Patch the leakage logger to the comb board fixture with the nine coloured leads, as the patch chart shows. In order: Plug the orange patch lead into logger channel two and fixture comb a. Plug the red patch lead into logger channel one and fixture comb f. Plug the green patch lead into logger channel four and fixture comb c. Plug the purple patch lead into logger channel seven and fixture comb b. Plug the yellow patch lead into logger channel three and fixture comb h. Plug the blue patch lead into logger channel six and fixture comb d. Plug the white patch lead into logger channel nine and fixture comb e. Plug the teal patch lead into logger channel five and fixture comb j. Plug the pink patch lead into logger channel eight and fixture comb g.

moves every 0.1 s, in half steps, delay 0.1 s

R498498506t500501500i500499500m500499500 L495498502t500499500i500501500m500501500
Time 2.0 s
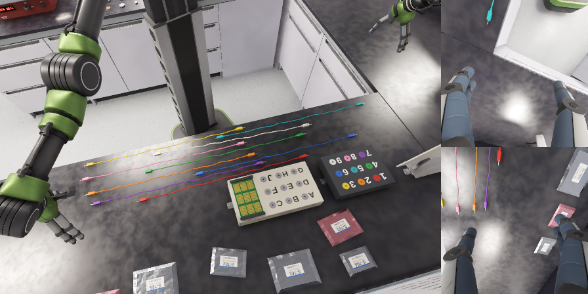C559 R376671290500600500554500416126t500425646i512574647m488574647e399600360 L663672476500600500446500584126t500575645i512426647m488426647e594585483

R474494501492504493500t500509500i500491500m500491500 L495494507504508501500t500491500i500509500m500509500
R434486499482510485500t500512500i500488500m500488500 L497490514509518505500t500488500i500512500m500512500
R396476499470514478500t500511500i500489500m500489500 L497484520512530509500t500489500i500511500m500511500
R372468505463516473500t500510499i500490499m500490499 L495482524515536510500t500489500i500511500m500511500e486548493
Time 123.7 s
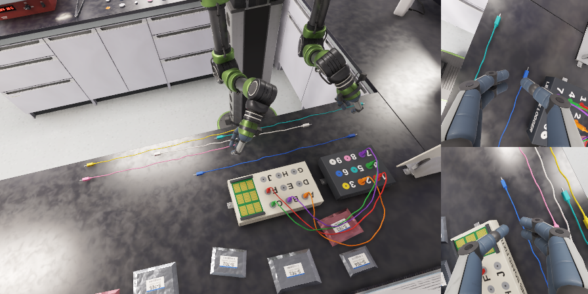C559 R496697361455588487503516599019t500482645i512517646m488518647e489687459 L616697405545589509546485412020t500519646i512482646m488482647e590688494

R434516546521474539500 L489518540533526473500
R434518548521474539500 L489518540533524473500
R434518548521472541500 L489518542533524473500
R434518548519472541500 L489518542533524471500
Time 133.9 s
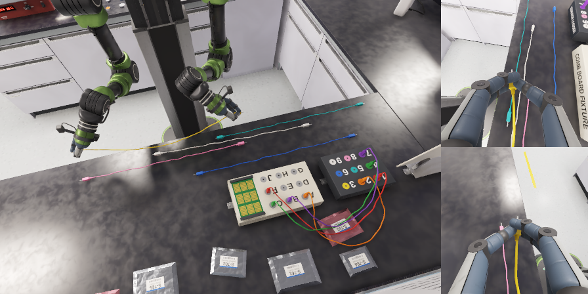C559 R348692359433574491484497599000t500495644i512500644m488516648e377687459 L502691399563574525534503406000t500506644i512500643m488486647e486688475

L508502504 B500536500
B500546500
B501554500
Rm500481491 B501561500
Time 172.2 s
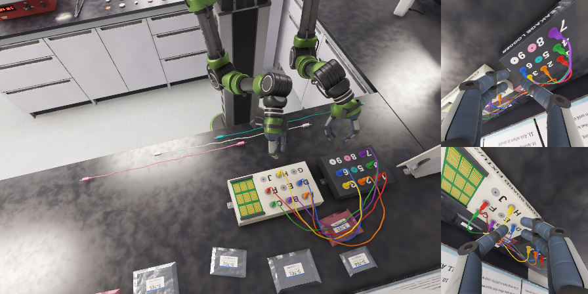C559 R533690352516595472538520590020t500481645i512518647m488518646e486684444 L593690366506594466585477452020t500519645i512482646m488482647e576684469

R397520524514480543500 L485520537533526471500
R397520522514480543500 L485520535535526471500
R397522522514480543500 L485520535535526471500
R397520522514480541500 L485520535533528471500
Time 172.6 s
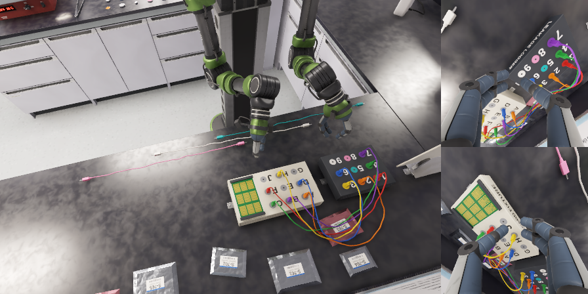C559 R518693355499598479525520595020t500481645i512518647m488518646e483685447 L591693371517597480574475438020t500519645i512482646m488482647e575685469

R395520524514480541500 L485520537533528471500
R397520524514480543500 L485522537533526471500
R397520524514480543500 L485522537533526469500
R397520522514480543500 L485522537533526469500
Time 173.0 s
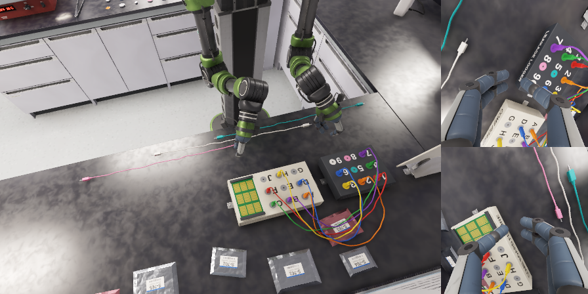C559 R499697358476596486507516598020t500481645i512518647m488518646e478687452 L588697378532595497557478421020t500519645i512482646m488482647e573685471

R397522524514480543500 L485522537533526469500
R397522524514478543500 L485522537533526471500
R397522524514478541500 L485522537533526471500
R397522524514480541500 L485522537533526471500
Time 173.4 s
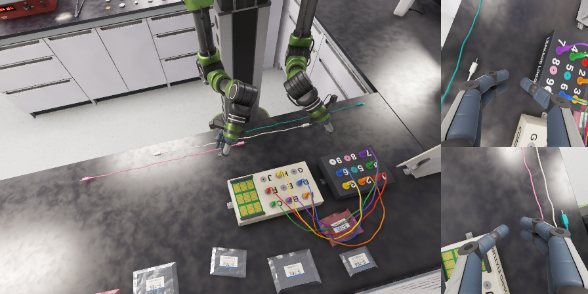C559 R484700361458590489495509599020t500481645i512518647m488518646e475687457 L587700383546589507544484411020t500519645i512482646m488482647e572685473

R397522524512480541500 L485524537533526471500
R397522524512480543500 L484524539535526471500
R397524526514480543500 L484524539535526471500
R397522526514480543500 L484522539533526471500
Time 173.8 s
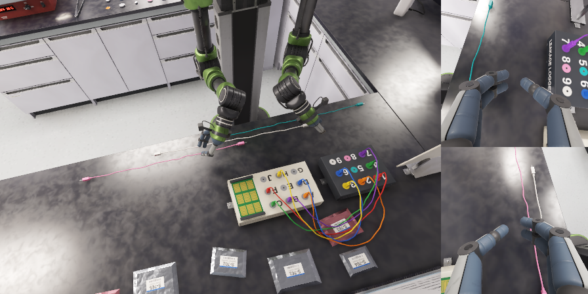C559 R466703364440579490482499598020t500481645i512518647m488518646e471688465 L584704389561578515529496404020t500519645i512482646m488482647e571686476

R397524524514480543500 L484522539533528471500
R395524524512480541500 L486524540531526471500
R393526526513480537500 L486526540529524473500
R387530528511484530500 L486530542525520479500
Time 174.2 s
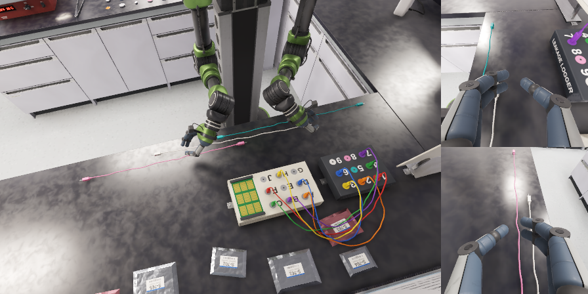C559 R447707368423562487472485595020t500481645i512518647m488518646e468688476 L582707396577562518513513402020t500519645i512482646m488482647e571687481

R383534527507488524500 L486534545519514485500
R383536527 L486538545512508490500
R389536528 L486538543
R411530523 L491532534
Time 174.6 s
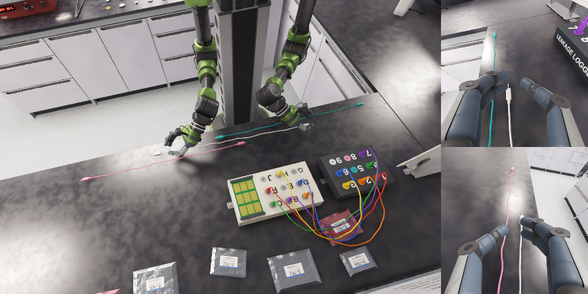C559 R428713372416553485469477592020t500481645i512518647m488518646e471687483 L580713403583553518507523403020t500519645i512482646m488482647e572688486

R437522516 L493522524
R464512509 L497512514
L498506508
R494500504
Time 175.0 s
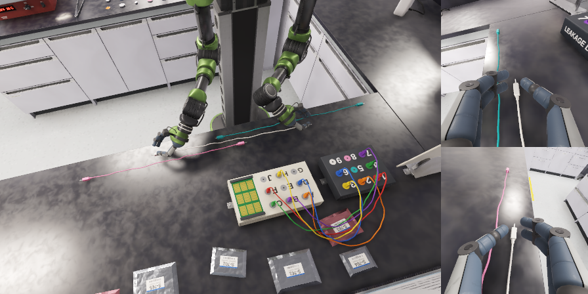C559 R418717374416552484468477592020t500481645i512518647m488518646e473687484 L578717406583552518507523403020t500519645i512482646m488482647e573688488

hold
R500498504
hold
hold
hold
